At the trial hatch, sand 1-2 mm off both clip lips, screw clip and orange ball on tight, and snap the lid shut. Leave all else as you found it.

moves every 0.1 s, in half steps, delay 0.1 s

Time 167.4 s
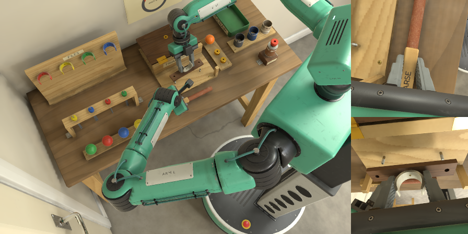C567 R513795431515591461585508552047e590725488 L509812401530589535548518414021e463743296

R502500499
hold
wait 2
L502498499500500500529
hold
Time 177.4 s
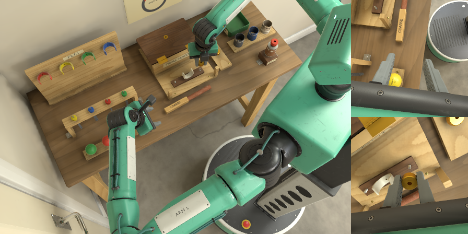C567 R528796438500600500599500515025e599714493 L482777369540583540549518414050e473722256

R504538503
R503528501
R503518501
R503512501
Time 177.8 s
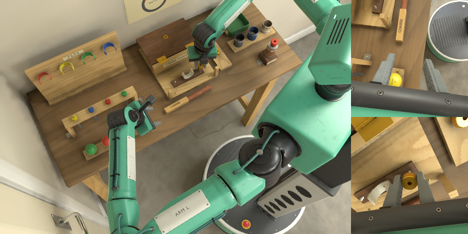C567 R528803438500600500599500515025e598718493 L482777369540583540549518414050e473722256

R503510501
R502510499
hold
R503500501
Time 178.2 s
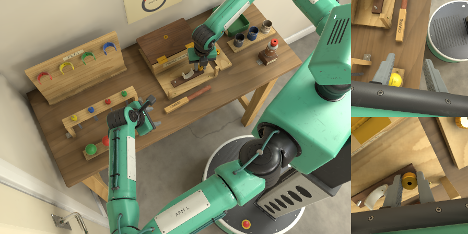C567 R528806438500600500599500515025e598720492 L482777369540583540549518414050e473722256

hold
hold
R503504501
R503510501500506500500
R502508499500544500500
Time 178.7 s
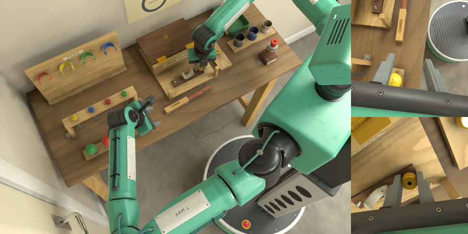C567 R528806438500600500599500515025e598720492 L482777369540583540549518414050e473722256

R503504501500586500500
R503504501500606500500e502516499
R503504501500608500500
R501504502500610500500
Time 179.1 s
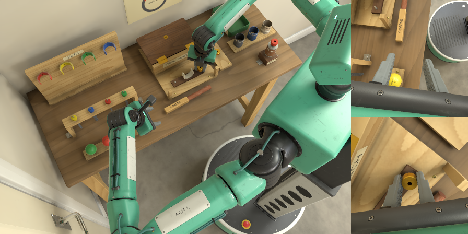C567 R529807438500600500593500464025e599722492 L482777369540583540549518414050e473722256

R501504502500602500500
R501504502500566500500
R501504502500526500500
hold
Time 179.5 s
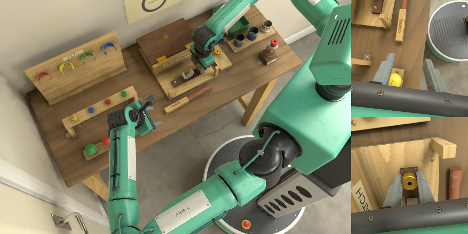C567 R529807438500600500550500414025e600726493 L482777369540583540549518414050e473722256

hold
R500504500500500500510
R504502500500500500505
R516502501
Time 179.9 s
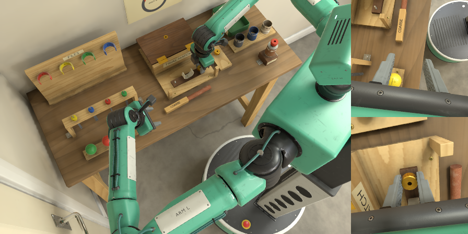C567 R529807438500600500549500413030e600726493 L482777369540583540549518414050e473722256

R527498504
R519496510
R500496513e501490502
R472498499
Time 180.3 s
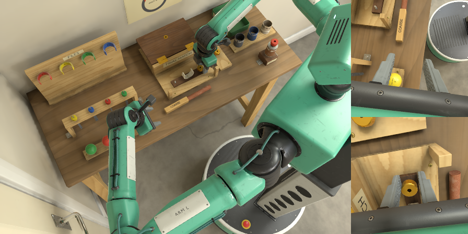C567 R532807439500600500549500413030e603726494 L482777369540583540549518414050e473722256

R458500481
R469500476
R498498483
R532498501
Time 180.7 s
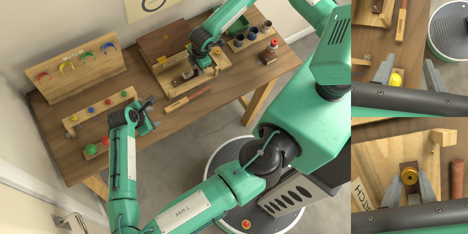C567 R525807436501600500549500413030e597725491 L482777369540583540549518414050e473722256

R549498519
R535498524
R507498517
R474498498
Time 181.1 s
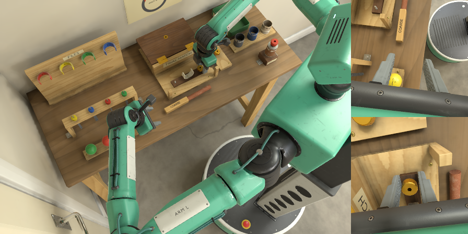C567 R532807440500600500549500413030e603725494 L482776369540583540549518414050e473722256

R457500480
R469498476
R497498481
R532498501
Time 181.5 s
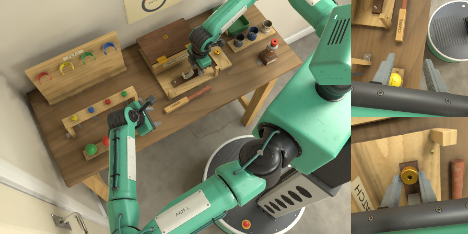C567 R525807437501600500549500413030e597726491 L482777369540583540549518414050e473722256

R549498519
R537498523
R508498516
R472500499
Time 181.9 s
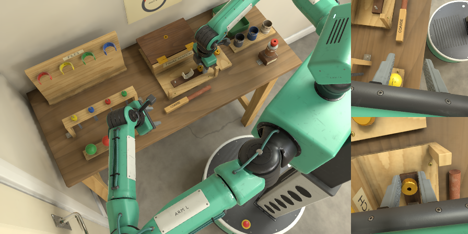C567 R532807439500600500549500413030e603725494 L482777369540583540549518414050e473722256

R456500480e452502478
R472500477e461498482
R498498483
R532498501
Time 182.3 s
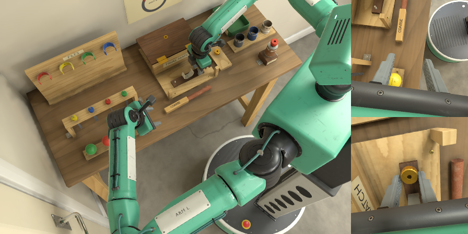C567 R525807437500600500549500413030e597725491 L482777369540583540549518414050e473722256

R549496519
R537498523
R508498519
R474498498
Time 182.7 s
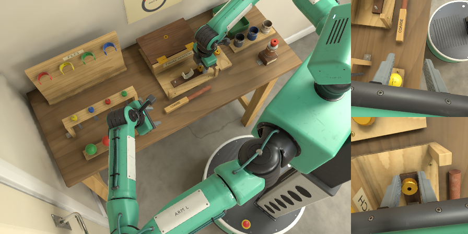C567 R532807439500600500549500413030e602725494 L482777370540583540549518414050e473722256

R457500480
R469500476
R498498483
R532498501
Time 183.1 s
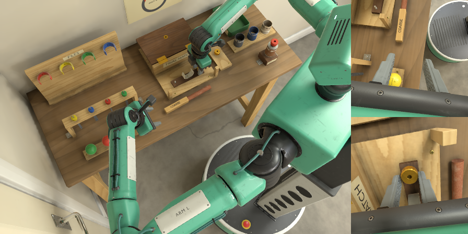C567 R525807437501600500549500413030e597726491 L482777369540583540549518414050e473722256

R549498519
R537498523
R509498518
R474498498
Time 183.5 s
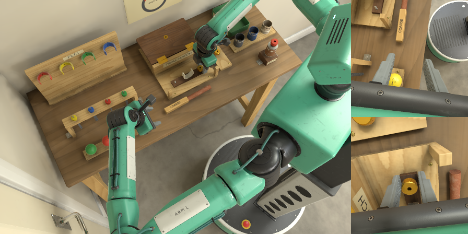C567 R532807439500600500549500413030e603725494 L482777369540583540549518414050e473722256

R456500480
R469498476
R500498482
R532498501
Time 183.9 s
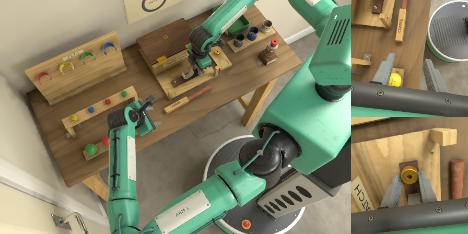C567 R526807437500600500549500413030e597726491 L482777369540583540549518414050e473722256

R547498520e536492517
R537498523e530492514
R508498516e509496504
R472500499
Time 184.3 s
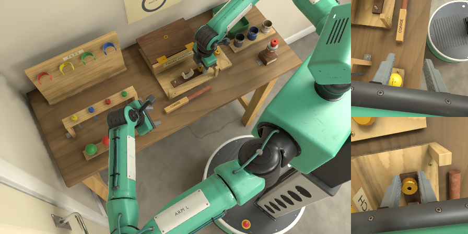C567 R532807440500600500549500413030e602725494 L482776369540583540549518414050e473722256

R456500480
R472500477
R500498482
R532498501
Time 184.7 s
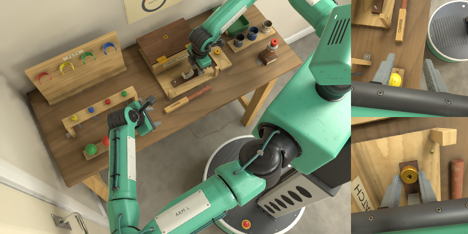C567 R526807437500600500549500413030e597725491 L482777369540583540549518414050e473722256

R547498520
R537498523
R509498518
R474498498
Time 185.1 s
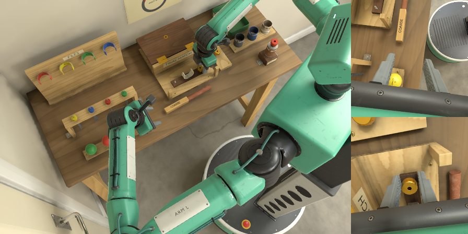C567 R532807440500600500549500413030e603725494 L482776369540583540549518414050e473722256

R456500480
R469500476
R498498483
R532498501
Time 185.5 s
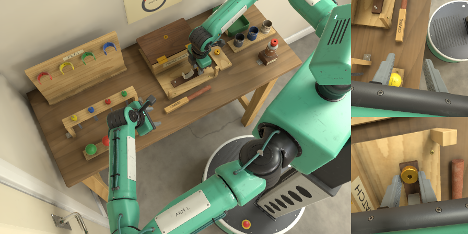C567 R526807436501600500549500413030e597726491 L482777369540583540549518414050e473722256

R549498519e536492517
R535498524
R507498517
R474498498
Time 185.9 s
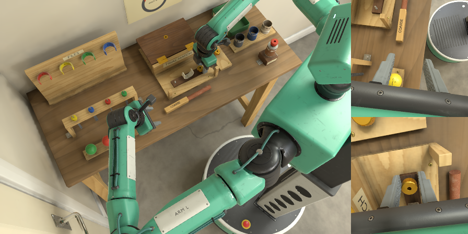C567 R532807440500600500549500413030e602725494 L482776369540583540549518414050e473722256

R457500480
R469500476
R497498481
R532498501
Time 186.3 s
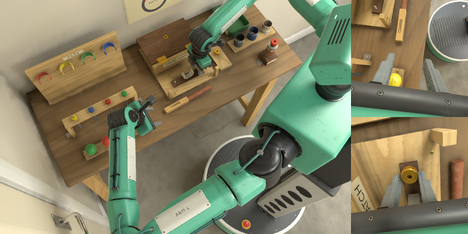C567 R525807436501600500549500413030e597726491 L482777369540583540549518414050e473722256

R549498519
R537498523
R508498516
R475498500
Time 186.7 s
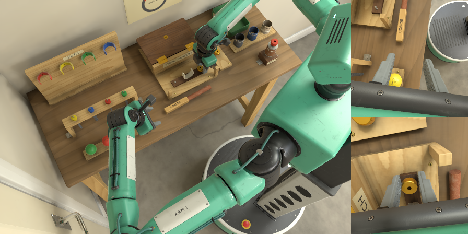C567 R532807439500600500549500413030e603725494 L482777369540583540549518414050e473722256

R457500482
R469500476
R494498480
R520498494
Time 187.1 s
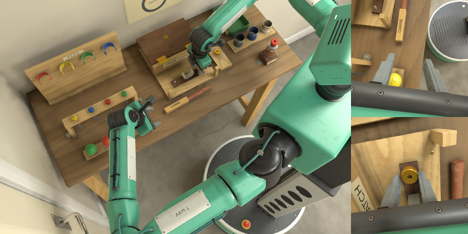C567 R526807437501600500549499413030e597726491 L482777369540583540549518414050e473722256

R529498507e515494508
R524498510
R511498508
hold
